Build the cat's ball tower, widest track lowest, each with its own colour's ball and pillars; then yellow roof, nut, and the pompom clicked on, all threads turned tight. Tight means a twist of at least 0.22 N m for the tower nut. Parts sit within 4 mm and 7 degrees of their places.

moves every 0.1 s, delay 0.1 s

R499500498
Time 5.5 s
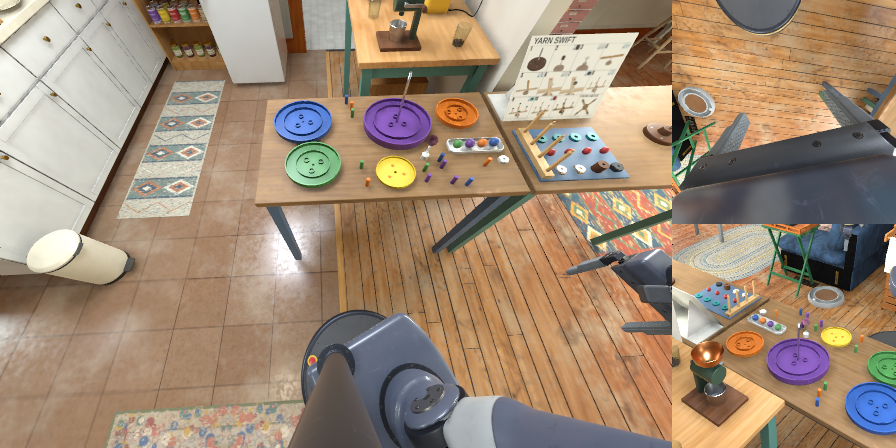C564 R632619264501600500453500588110e565527222 E562564

R500500499 B500501501
B503503507
B509505516
B515508525
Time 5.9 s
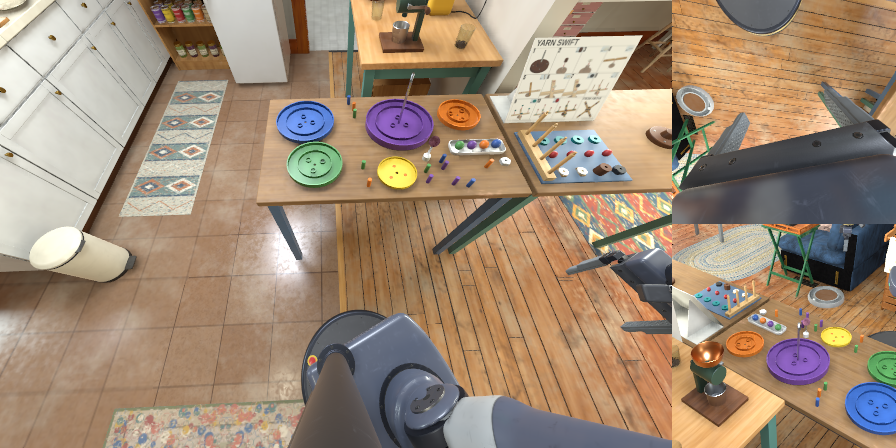C564 R632619264501600500453500589110e566527223 E562564

B521509535
B526511543
B531513550
B534515557
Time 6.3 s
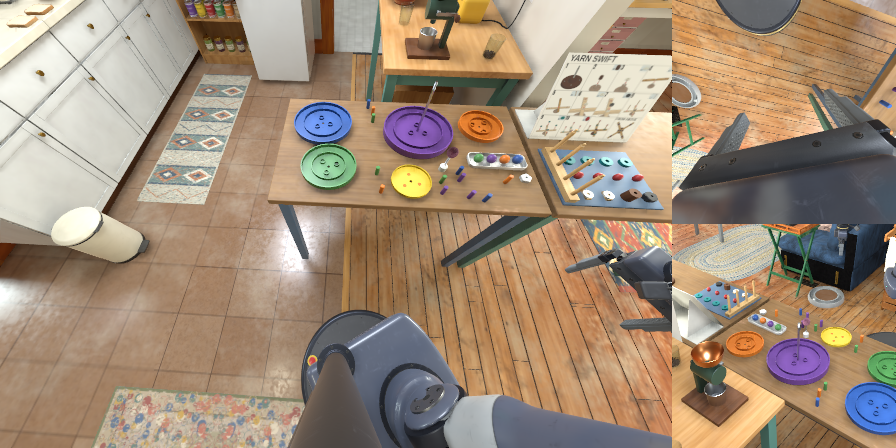C564 R633619265501600500453500588110e566527223 E562564

B537517563
B540519567
B542521572
B545523577
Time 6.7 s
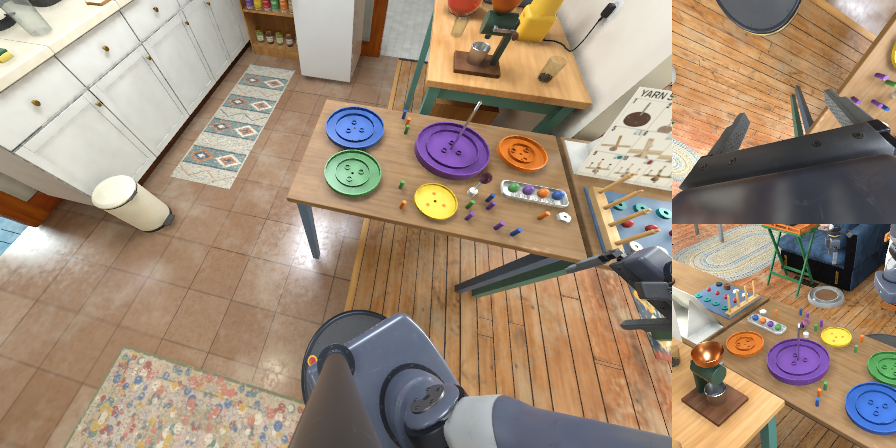C564 R633619265501600500453500588110e566527222 E562564

B546523580
B547523580
B548524583
B548525583
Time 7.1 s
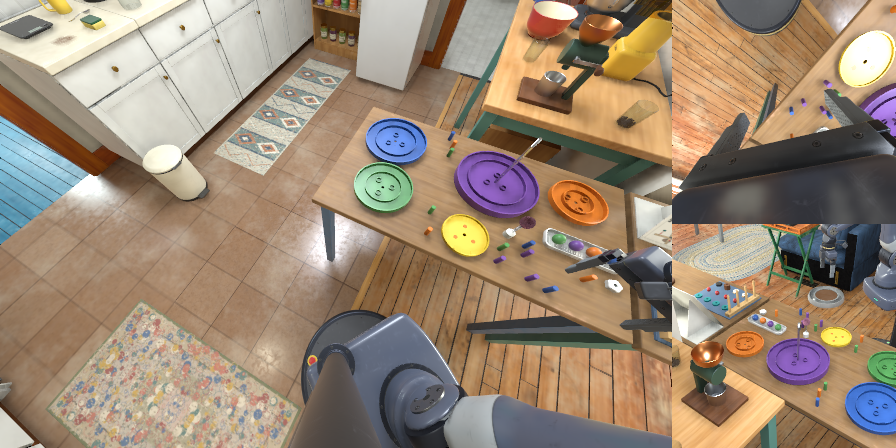C564 R633619265501600500453500588110e565527222 E562564

B547524581
B546523579
B545523578
B543522573
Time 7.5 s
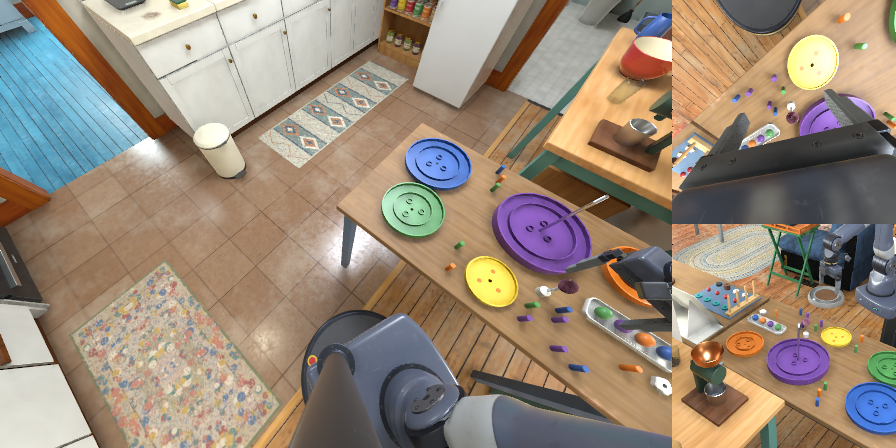C564 R633619265501600500453501588110e565527222 E562564

B540520568
B537518564
B533516558
B530514550
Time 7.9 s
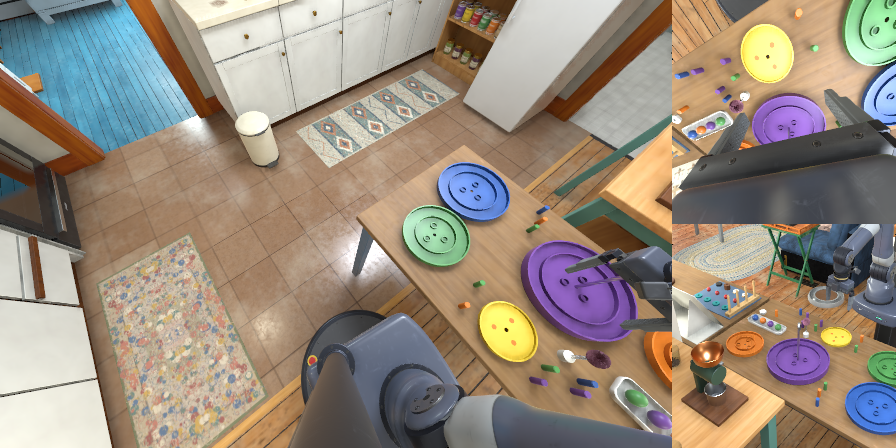C564 R633619265501600500453501588110e566527223 E562564

B526512544
B521509536
B516507528
B512505520
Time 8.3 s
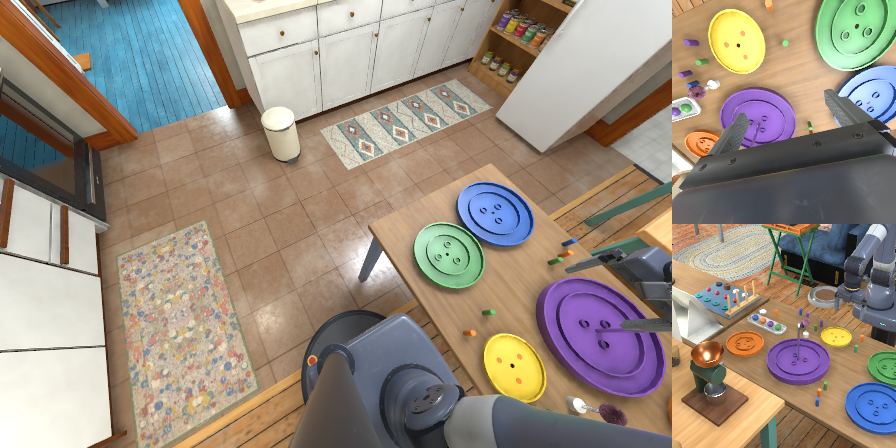C564 R633619265501600500453501588110e566527224 E562564

B507503511
hold
hold
hold
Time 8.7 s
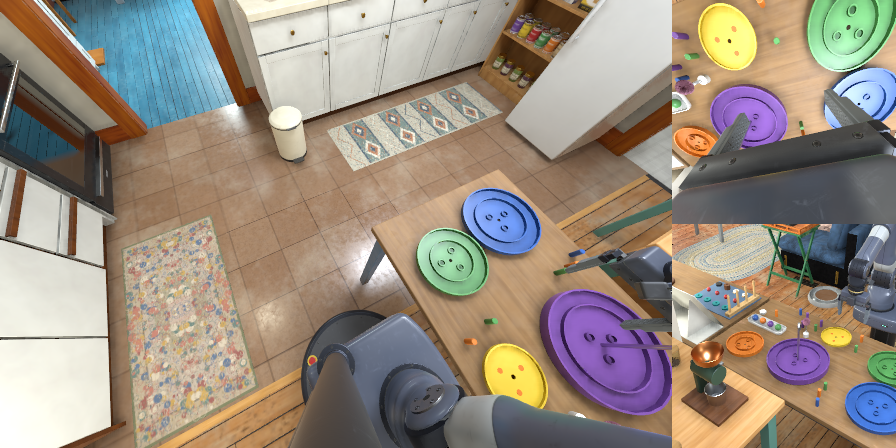C564 R633619265501600500453501588110e567527225 E562564

hold
E499500
E488497
E466492
E437485
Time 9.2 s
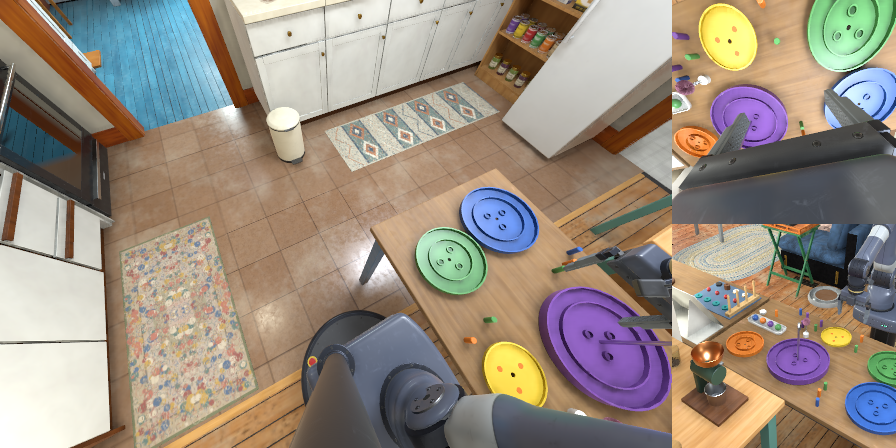C564 R632619268501600500451501587110e567527227 E561563

E406478
E379472
E358467
E343463
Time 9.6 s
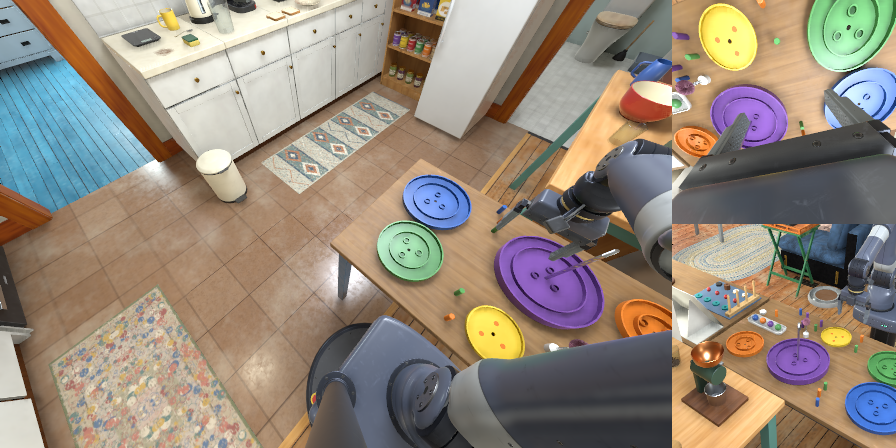C558 R607621315501600500421501561110e564529251 E537558

E337461
E341462
E352465
E370469
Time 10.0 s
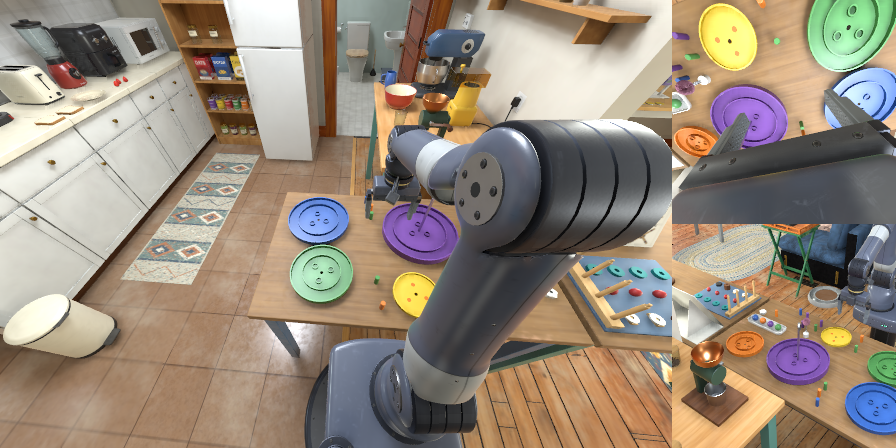C549 R529624361500600500400501497110e536532284 E498548

E396475
E426483
hold
hold
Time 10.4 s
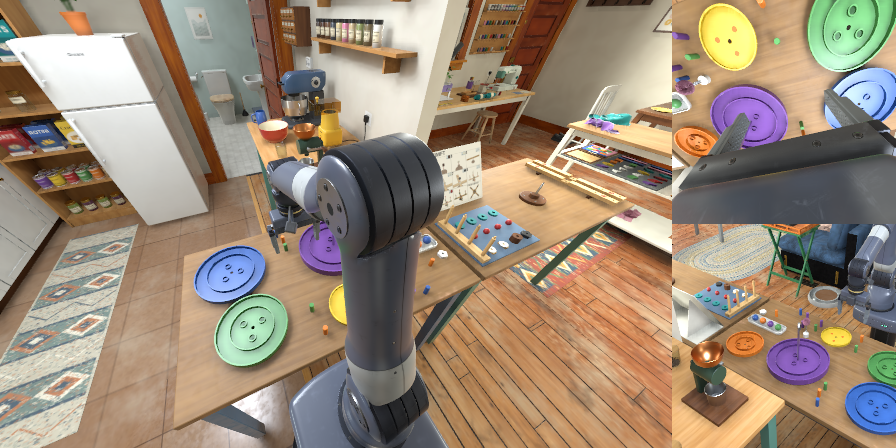C543 R470627360500600501411500454110e509535293 E473543

hold
hold
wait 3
R508503499501498501500
R518507499503495502460
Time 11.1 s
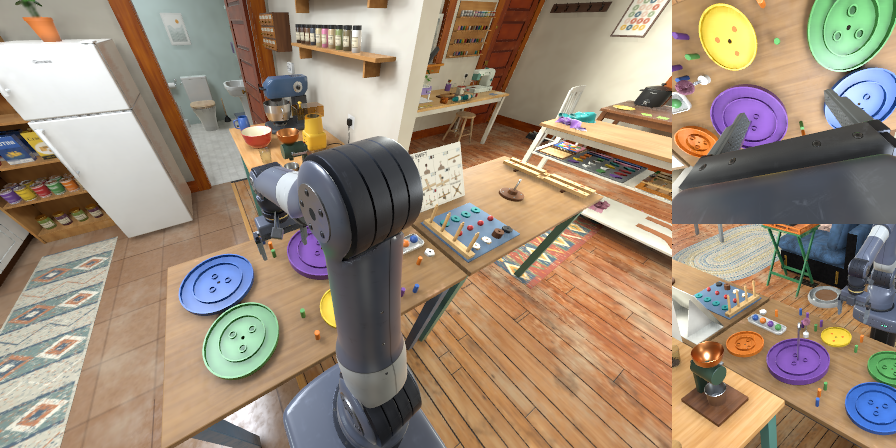C543 R464627358500600501413501451110e506535293 E470542

R530512498505493504460
R539519497507491505460
R546524496508489506460
R549527496508489506460
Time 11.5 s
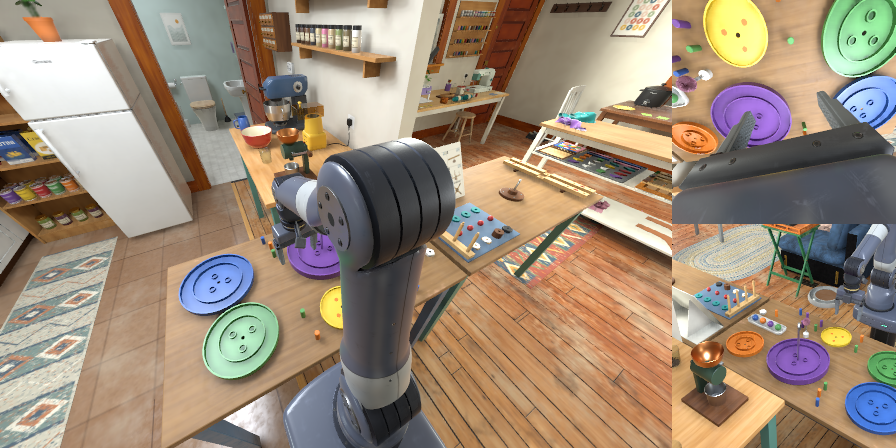C543 R476633357495600507418500442087e512533288 E470542

R550528495507490506460
R549528494507490506460
R549529493507490506500
R549529493507491506500
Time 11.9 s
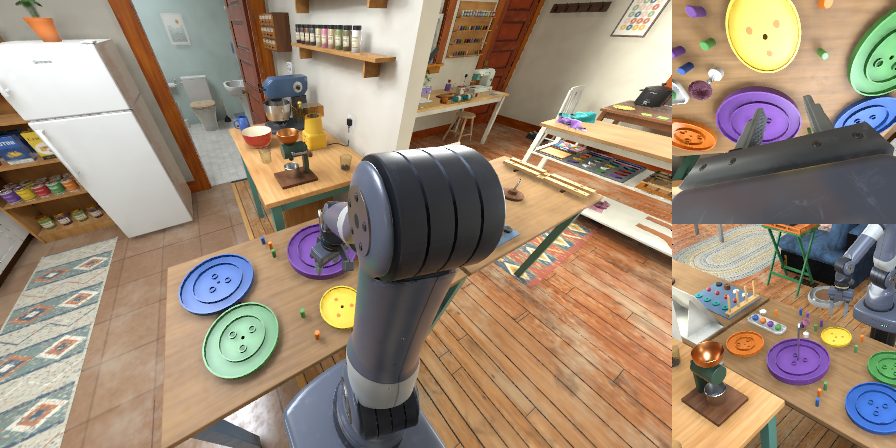C543 R497645355483597516428499430051e518532284 E470542

R549530492507492506500
R548531492506492507500
R547531492505492507500
R546532492505493507500
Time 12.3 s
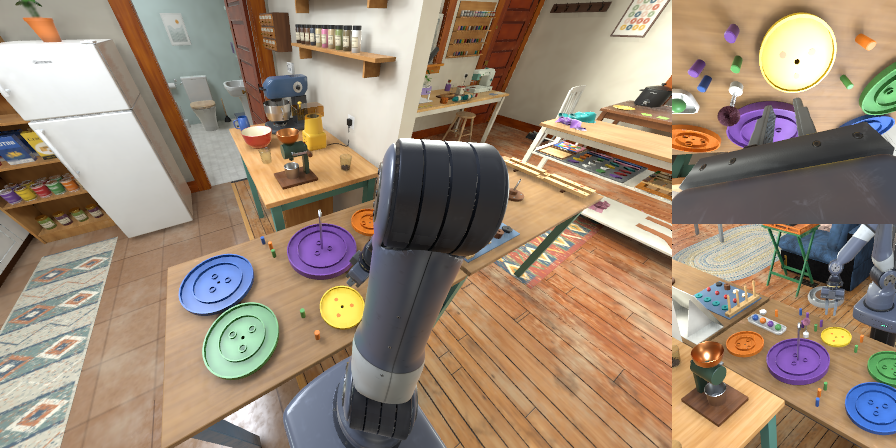C543 R517658352471593523438499422029e524534293 E470542

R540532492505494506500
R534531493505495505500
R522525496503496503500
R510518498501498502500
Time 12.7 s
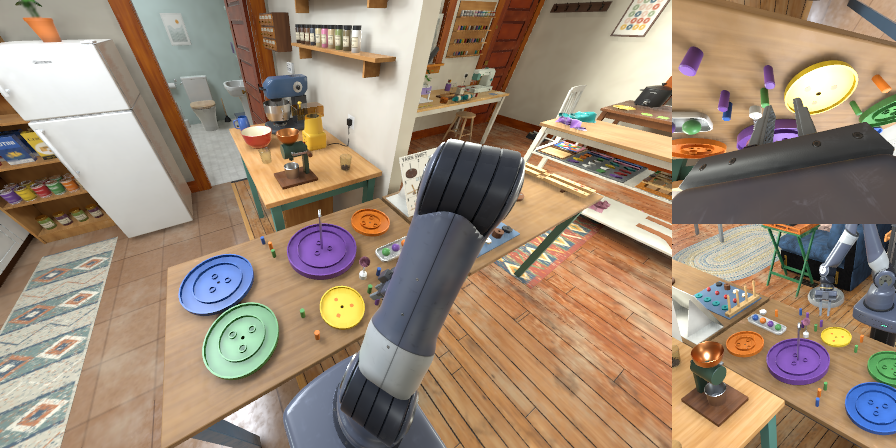C543 R535672349460588526445500417029e543542308 E470542

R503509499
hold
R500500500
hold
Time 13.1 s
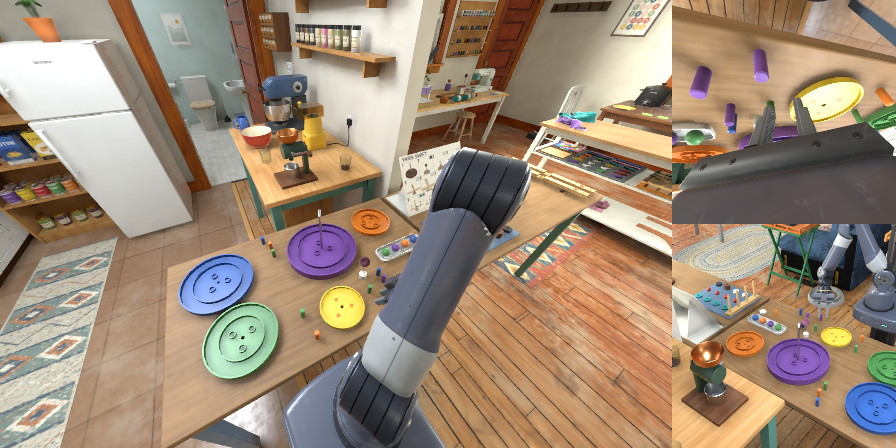C543 R538677348457587526446499416029e548546312 E470542

hold
R506497498
R514495495
R523495492
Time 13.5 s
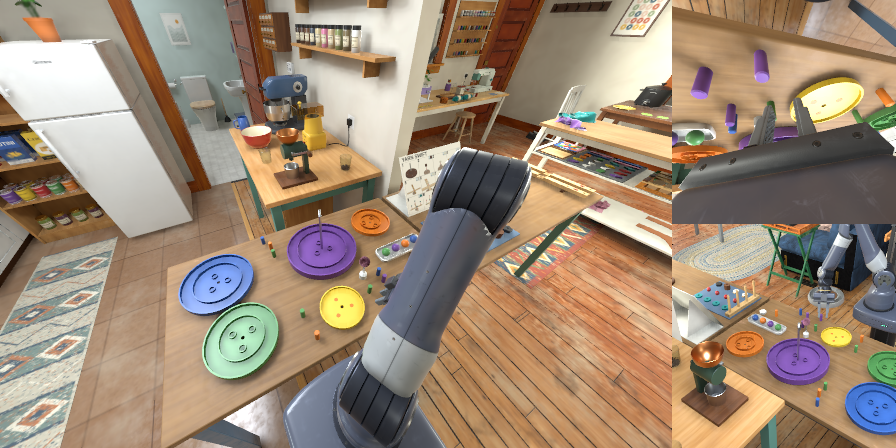C543 R539676348458587526446499416029e549545312 E470542

R527496490
R524499489
R516501491
R508502495
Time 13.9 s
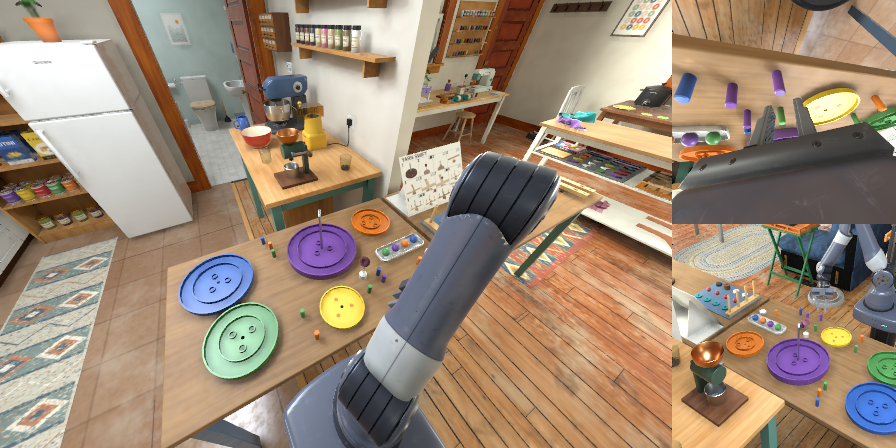C543 R549675344458587526446499416029e553545307 E470542

hold
R499500500
hold
hold
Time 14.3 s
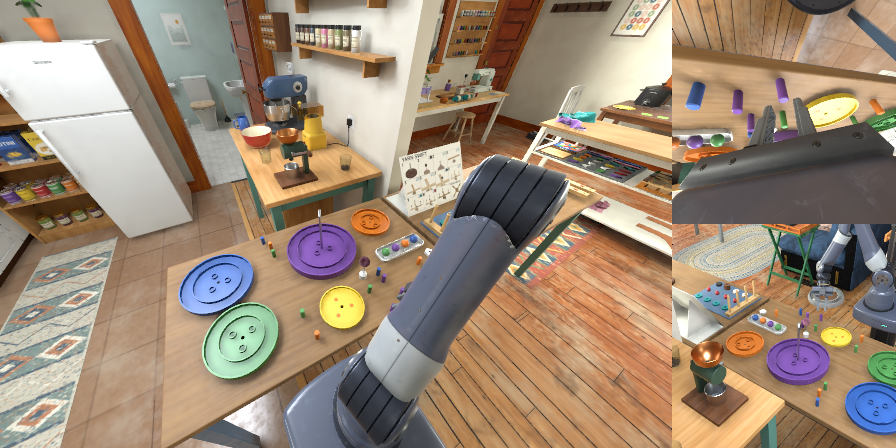C543 R552675343458587526446499416029e555546307 E470542

R500500500501500500500
R499503500
R498508500
R497513501
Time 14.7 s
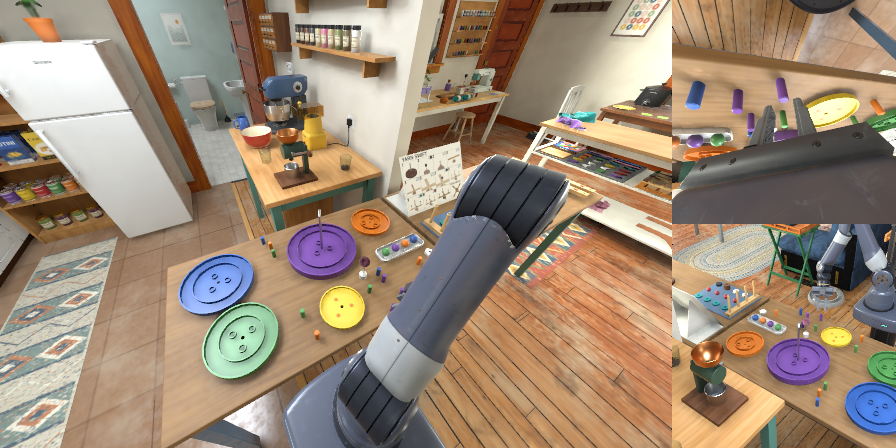C543 R551676343458586527446500416029e555546307 E470542

R496518502
R496518502
R497513502
R498507501
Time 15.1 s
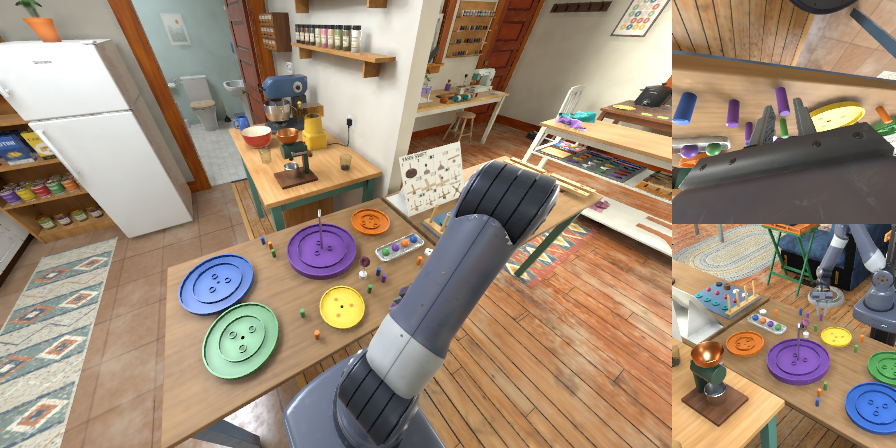C543 R550683343458586527446500416029e559551312 E470542

R499503500
hold
hold
R499499500499500500471
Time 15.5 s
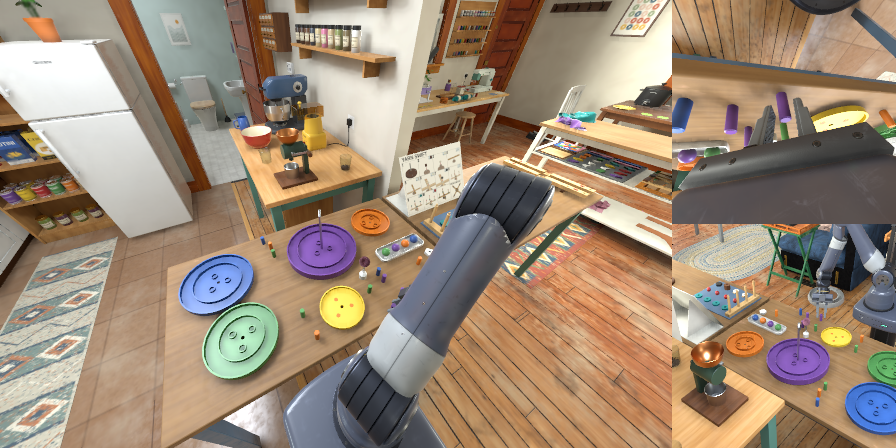C543 R550685344458586527446500416029e560552314 E470542

hold
R500500500
hold
hold
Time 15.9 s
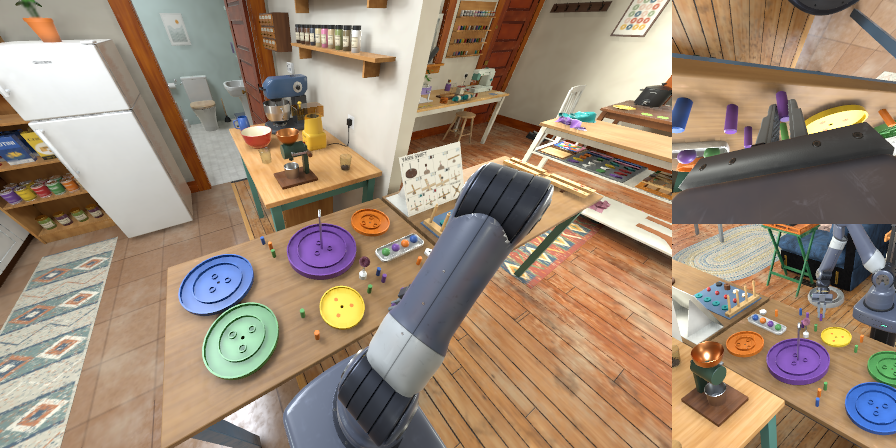C543 R549685344458587526446499416014e560552314 E470542

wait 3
R499493500
R496485501
R484482504501499500500
R470484510501498500500
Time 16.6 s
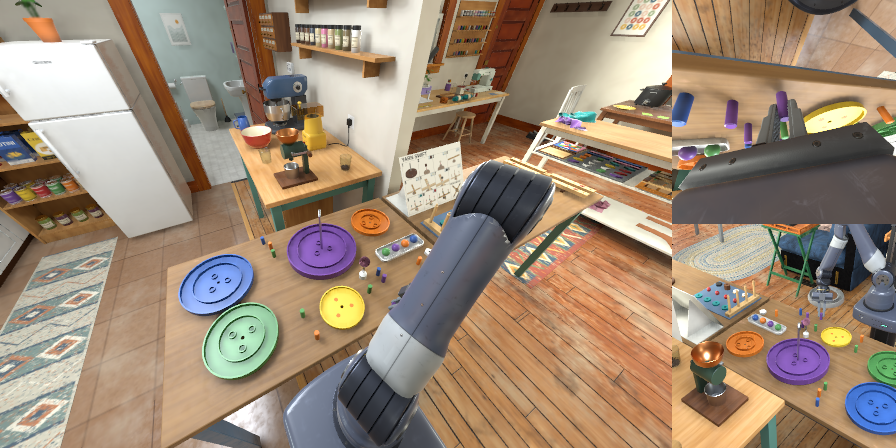C543 R549682344458587526446499416014e558550312 E470542

R458486518500497500500
R450488526500496500500
R449491534500496500500
R451493539500496501500
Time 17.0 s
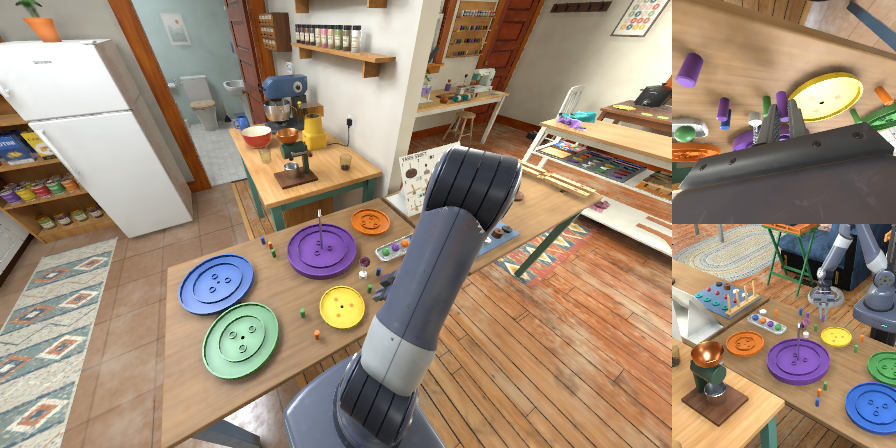C543 R532675351457587525450500413014e544545314 E470542

R454495544501496501500
R458496547501497500500
R462497551500497500500
R466497553500497501500
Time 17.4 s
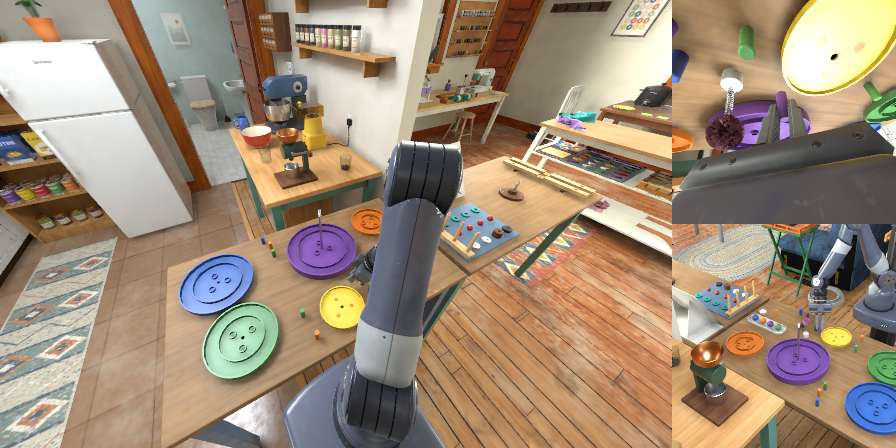C543 R512673369456587522455500411014e530546321 E470542

R470499556501497501500
R474501557501497500500
R479503555501497500500
R483505551
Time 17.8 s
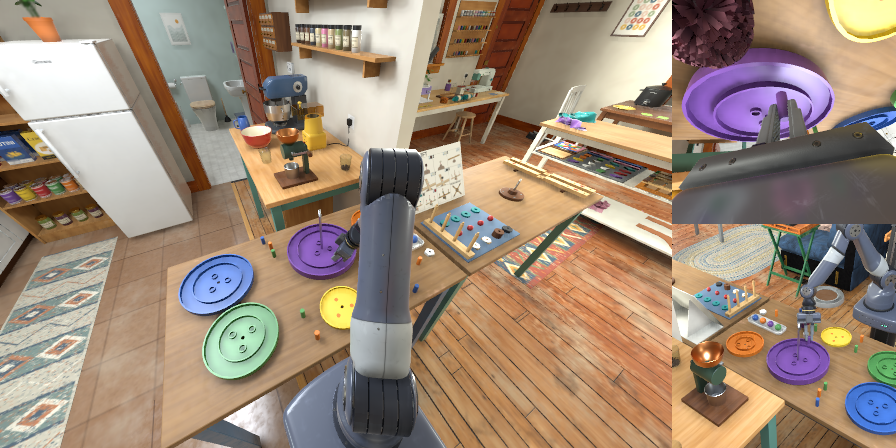C543 R499673393455587520460500409014e523553332 E470542

R488507538500499501500
R493508523
R498505510501499500500
R500501502
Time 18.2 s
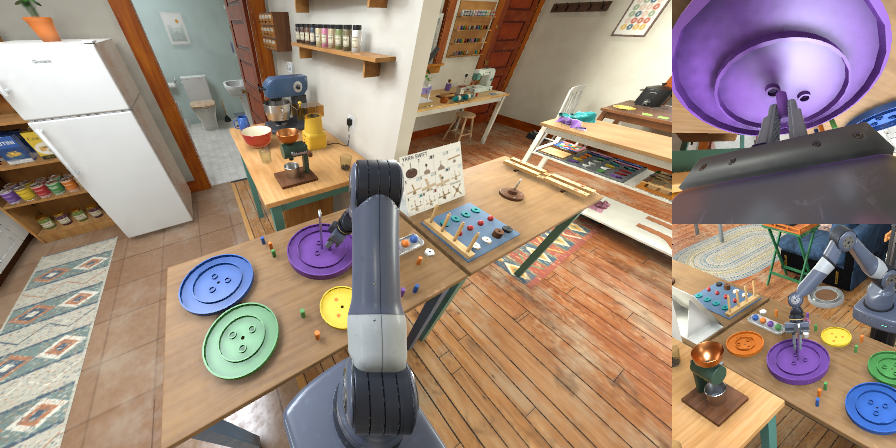C543 R493675409454587518462499408014e520563341 E470542

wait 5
R501499499
hold
hold
hold
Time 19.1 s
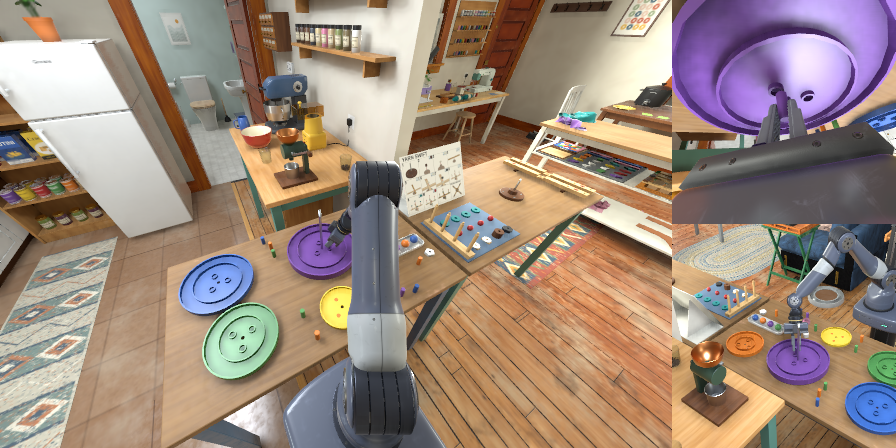C543 R493676410454587519462500407014e520563342 E470542

R502498502
R503497504
R503500503
R501505501
R500507499
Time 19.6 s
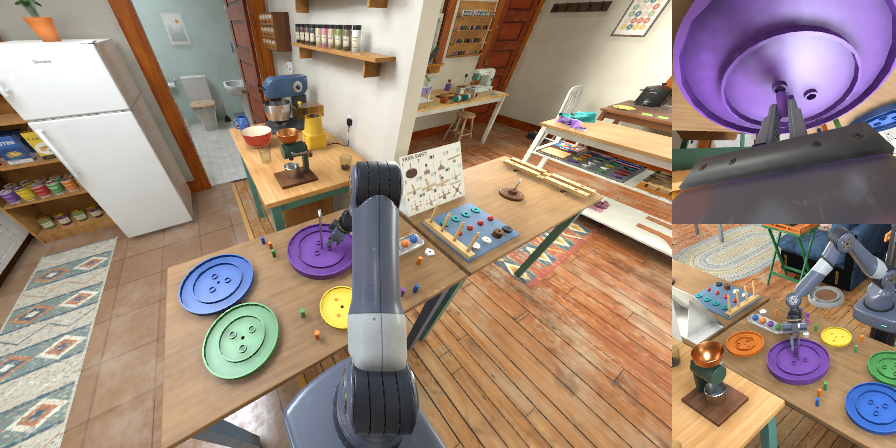C543 R494676411454587519462500407014e520564342 E470542

R500507499
R500505499
R500503499
hold
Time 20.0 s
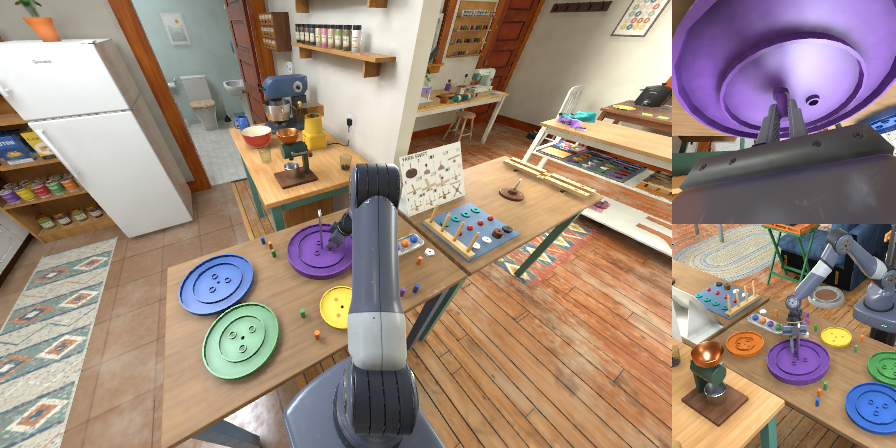C543 R494679411454587519462500407014e520566344 E470542

hold
hold
R501500500500500500512
hold
hold
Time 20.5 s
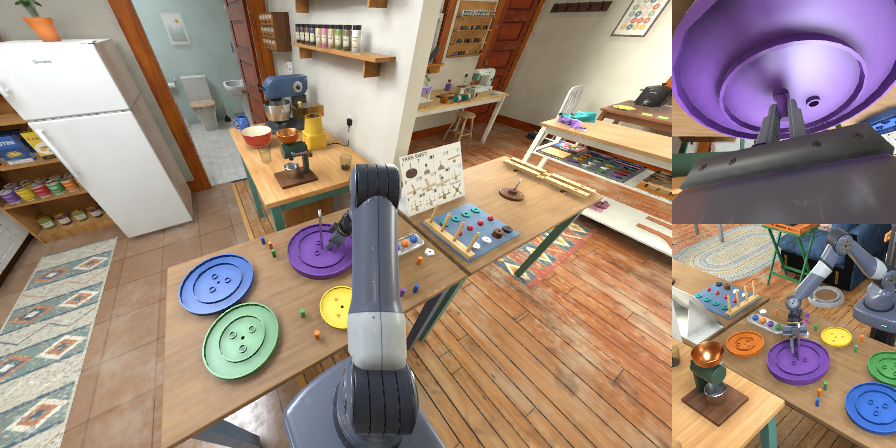C543 R494679411454587519462500407015e520566344 E470542

R500499499
hold
hold
R503490498
R508482496
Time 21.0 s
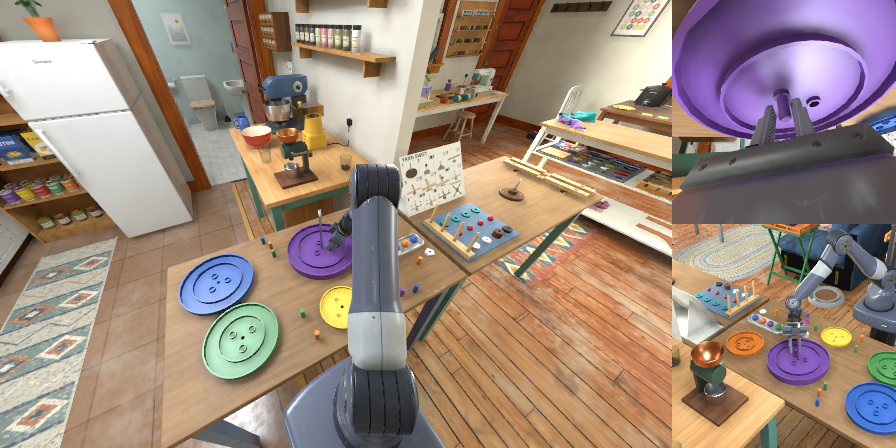C543 R494679411454587519462500407026e520566344 E470542

R513479495500501500500
R518481494500502500500
R530487491500505500500
R543494487500509500503
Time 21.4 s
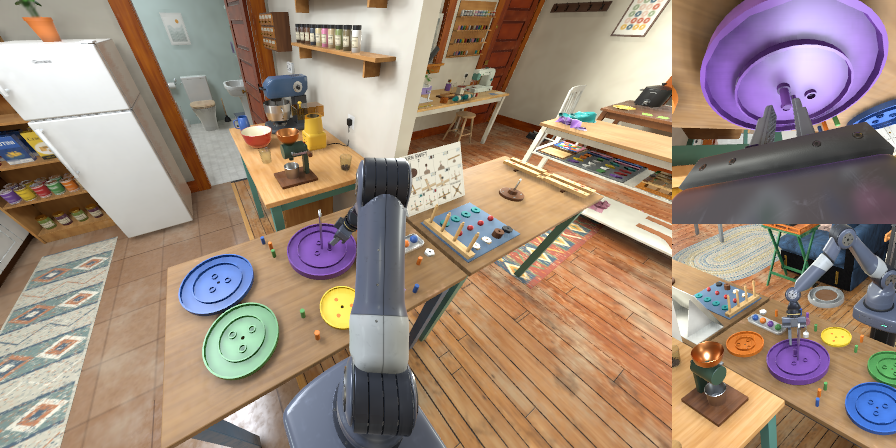C543 R501670409454587520460500408026e523560339 E470542

R552499481500511501500
R554501476500512501500
R554504471500514500500
R552505466500515499500
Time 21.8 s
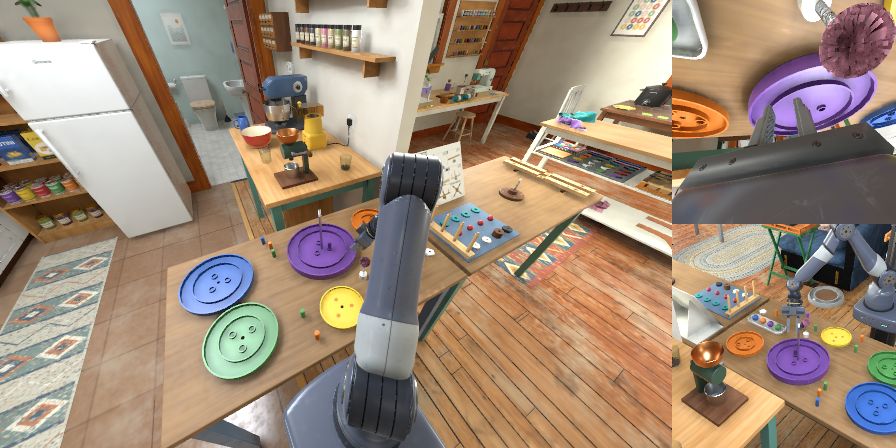C543 R523670401457586528445500416029e533556333 E470542

R547505461500514499500
R541506457500514500500
R532507455499513500500
R524507456499512499500
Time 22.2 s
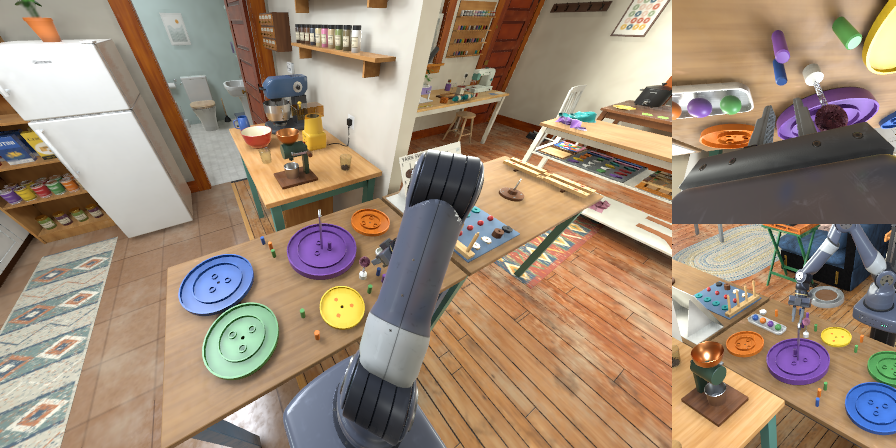C543 R542673384464586537428500430029e543551324 E470542

R514507466499508499500
R506507478499505499500
R501504490
hold
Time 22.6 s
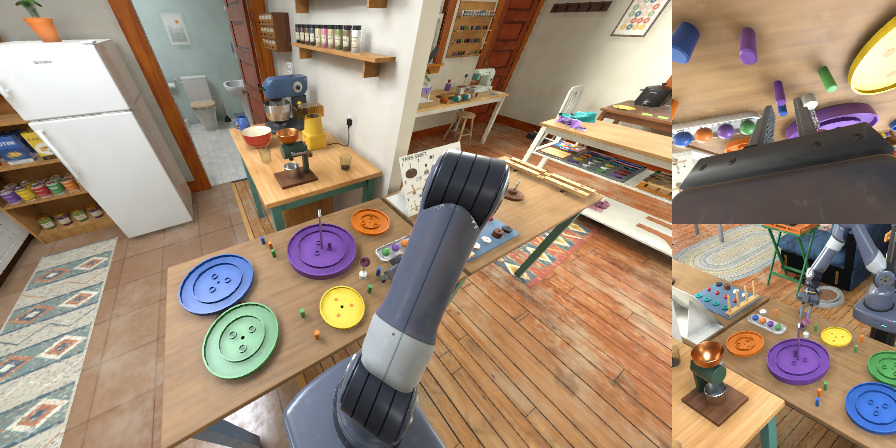C543 R547676371469587539421500439029e547549319 E470542

R500500500500500500500
hold
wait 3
R499500500
R498500500
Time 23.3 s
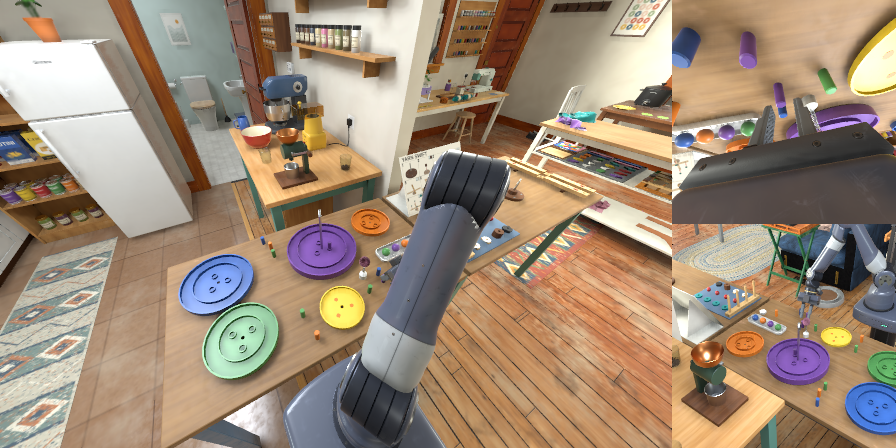C543 R548676371469587539421500439029e548549318 E470542

hold
hold
hold
R500508505
R500517509
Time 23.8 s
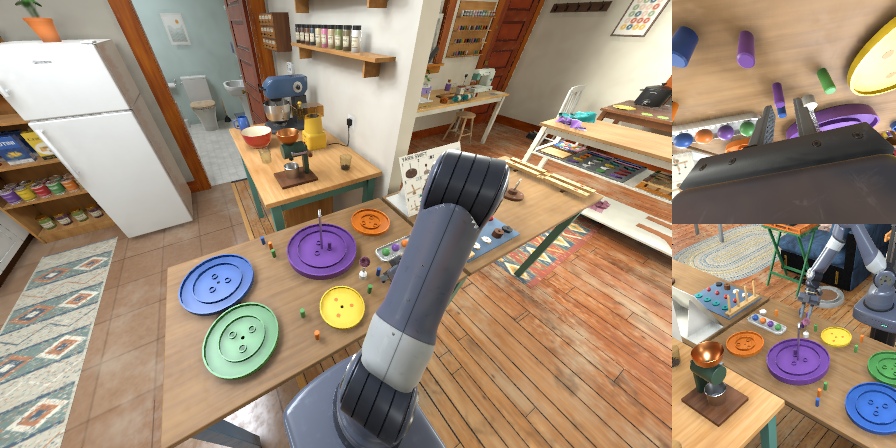C543 R547677371469587539421500439029e547549319 E470542

R499519508
R499515505
R499509502
hold
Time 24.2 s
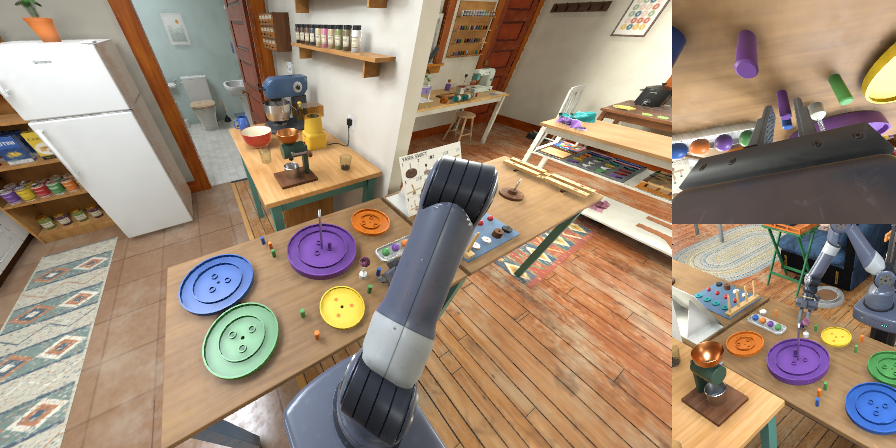C543 R547684374469587539421500439029e550554325 E470542

hold
R499499499500500500471
hold
hold
